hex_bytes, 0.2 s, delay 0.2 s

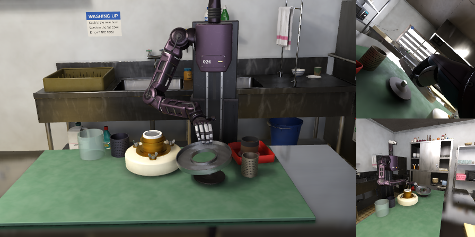R 107 489 1157, 13 75 -65, 13 -66 -74, 0, tips 18 41 102, 17 51 105, 5 43 104, -10 40 101, -23 44 91. Base. Camera 601, -1 32 95, 100 2 0

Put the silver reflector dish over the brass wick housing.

7828EF6668237E080DFFF800800800800800800800800800800800800800800800800800800
